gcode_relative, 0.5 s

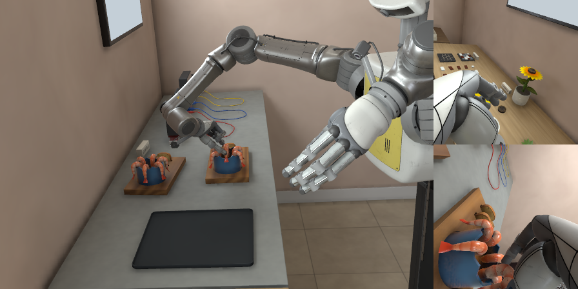R 478 -497 124, -65 1 -76, -20 -97 16, 23, tips 14 21 134, 17 73 136, 7 47 73, -11 44 65. L 461 414 447, 65 -39 -65, -49 -87 3, 104, tips 9 10 133, 25 -112 135, 6 -113 135, -11 -113 131. Camera 675 1113 756, -10 -93 -36, -99 13 -7

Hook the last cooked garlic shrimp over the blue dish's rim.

T1 G91 G1 X-0.1 Y0.4 Z-30.0 A0.0 B0.0 C0.0 S8.4
